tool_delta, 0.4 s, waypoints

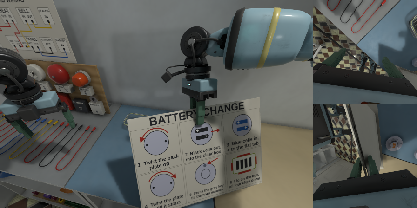R 123 267 274, 9 93 -37, -20 38 90, 20. L -342 312 276, 0 100 -1, 93 1 36, 110. Base. Camera 574, 0 61 79, 100 0 0

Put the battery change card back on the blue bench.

R612539496500513532480 L500500501500500500501 B500500500
